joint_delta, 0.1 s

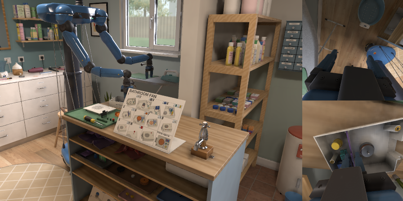R joints -21 23 66 0 -89 102, 541 -38 52, 0 0 -100, -99 -16 0, 18. L joints 53 26 73 0 -100 -53, 392 624 121, 0 0 -100, 0 -100 0, 94. Torso joints 832. Base. Camera 1593 -1594 639, -45 84 -30, 88 47 2

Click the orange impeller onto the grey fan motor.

R500498522501480500500
